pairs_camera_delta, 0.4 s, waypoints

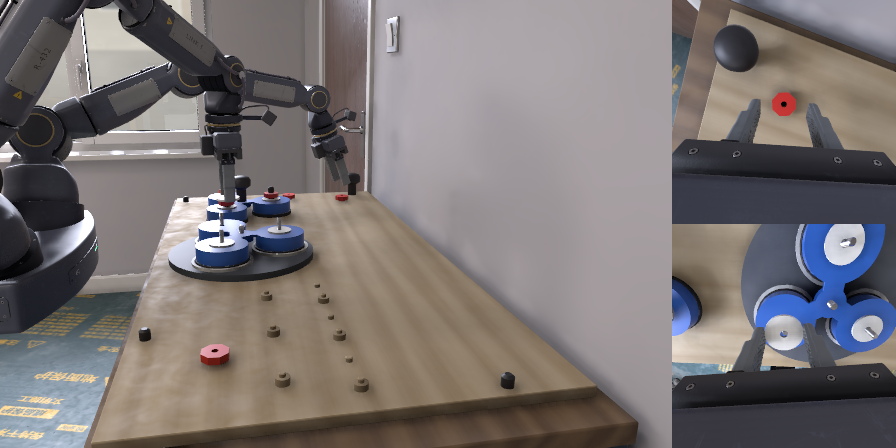R -212 -61 1085, 0 96 27, 32 25 -91, 43. L 12 -123 1488, 30 87 39, 43 25 -87, 53. Base. Camera 358, 0 -96 -27

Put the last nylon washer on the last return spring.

R: position x=-13 y=+20 z=+1 grip=-10 | L: position x=+0 y=+0 z=+0 | base forward=+0 left=+0 turn_left=+0.0
